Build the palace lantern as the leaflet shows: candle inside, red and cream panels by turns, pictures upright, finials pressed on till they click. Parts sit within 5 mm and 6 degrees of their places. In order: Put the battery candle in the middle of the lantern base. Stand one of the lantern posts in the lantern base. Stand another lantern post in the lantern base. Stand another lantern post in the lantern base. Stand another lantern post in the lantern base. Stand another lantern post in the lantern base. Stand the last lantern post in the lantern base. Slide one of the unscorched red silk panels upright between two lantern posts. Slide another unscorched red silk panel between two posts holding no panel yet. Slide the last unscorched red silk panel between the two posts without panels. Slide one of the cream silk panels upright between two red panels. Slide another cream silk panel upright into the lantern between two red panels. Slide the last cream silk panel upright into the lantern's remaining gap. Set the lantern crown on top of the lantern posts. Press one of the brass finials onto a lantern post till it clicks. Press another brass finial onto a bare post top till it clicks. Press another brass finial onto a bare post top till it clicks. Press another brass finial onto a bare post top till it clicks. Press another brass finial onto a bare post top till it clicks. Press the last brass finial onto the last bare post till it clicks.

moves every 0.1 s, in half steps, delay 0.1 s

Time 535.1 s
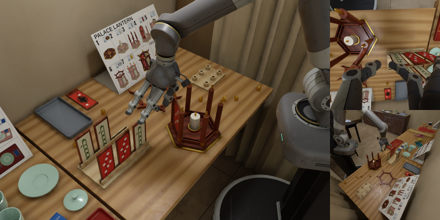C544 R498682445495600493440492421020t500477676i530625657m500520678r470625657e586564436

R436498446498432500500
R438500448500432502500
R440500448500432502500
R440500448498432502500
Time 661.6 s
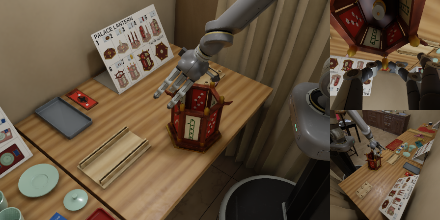C544 R515680471456588518455496411014t500480675i530595676m500518677r470601674e609545444

hold
hold
hold
R498504500502500500500
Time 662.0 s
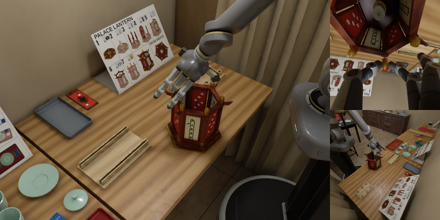C544 R515680471457588518454496411014t500480675i530595676m500518677r470601674e609545444

R498508500
R498510500502500500500
R500512502
R502512500
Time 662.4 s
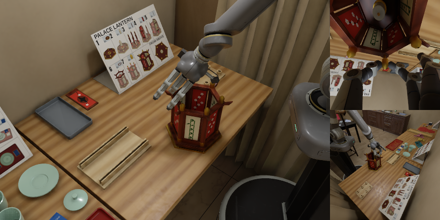C544 R515682472457588520454497411014t500480675i530595676m500518677r470601674e606546443

R500510500
R500510500
R500510500
R500510500
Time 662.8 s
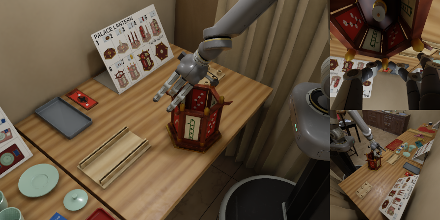C544 R515685472457588520454497411014t500480675i530595676m500518677r470601674e604547442

R502510500
R502512500
R500516500
R500520500
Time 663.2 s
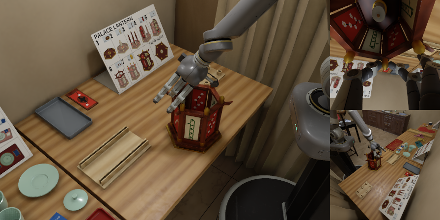C544 R515685472456588520454497411014t500481675i530595676m500518677r470601674e603547441

R502522500
R502518500
R500512502
R500508502
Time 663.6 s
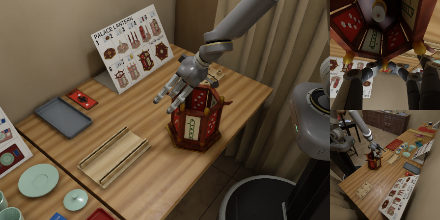C544 R515686471456588520454497411013t500481675i530595676m500518677r470601674e603547441

R500506500
R500506500500500498500
hold
hold
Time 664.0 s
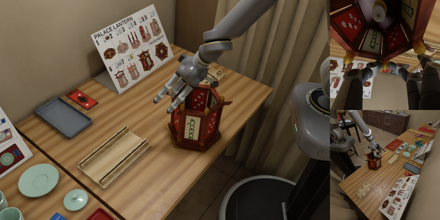C544 R515686471457588520454497411014t500481675i530595676m500518677r470601674e603547441

hold
R500504500
R500500500t500517493m500473488
Rt500506498m500490497
Rt500499500m500501500
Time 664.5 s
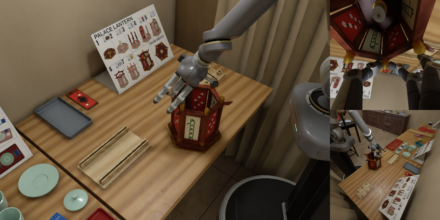C544 R515685471457588520454498411014t500480675i530595676m500518677r470601674e603547442

Rt500498500m500502500
Rt500497500m500503500
Rt500496500m500503500
Rt500494500i500515492m500504500r500511493
Rt500494500i500519489m500504500r500514491
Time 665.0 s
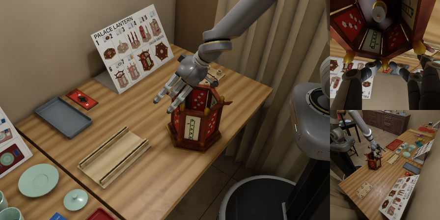C544 R515686471457588520454498411022t500477675i530595676m500522678r470601674e603547442

Rt500494501i500523485r500514491
Rt500495501i500516489r500512491
R500498502t500496501i500511492r500509492
R500486502t500500501i500507495r500507494
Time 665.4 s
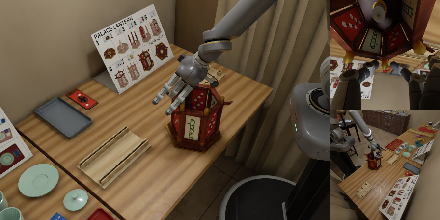C544 R515686471457588520454498411031t500471676i530620661m500525678r470618663e603547442

R500470500t500502500r500505495
R502448500
R500430500i500501499r500502498
R500416500i500502498
